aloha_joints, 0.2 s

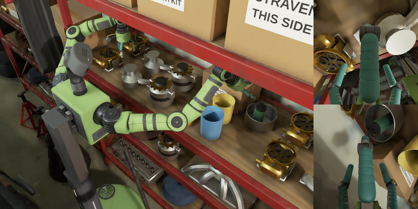R joints 96 58 -43 59 -131 89 -94, 592 -593 248, 66 -30 -69, -70 6 -71, 76. L joints 123 37 -102 79 114 -103 42, 508 213 158, 0 0 -100, 0 -100 0, 102. Torso joints 869. Camera -410 -1030 1120, 50 54 -68, 70 -71 -5
[2.144, 0.646, -1.779, 1.376, 1.989, -1.801, 0.730, 1.00, 1.683, 1.014, -0.745, 1.023, -2.283, 1.558, -1.646, 0.75, 0.869]

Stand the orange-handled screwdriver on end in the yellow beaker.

[2.144, 0.645, -1.778, 1.375, 1.990, -1.801, 0.730, 1.00, 1.724, 1.040, -0.775, 1.219, -2.220, 1.811, -1.692, 0.67, 0.869]
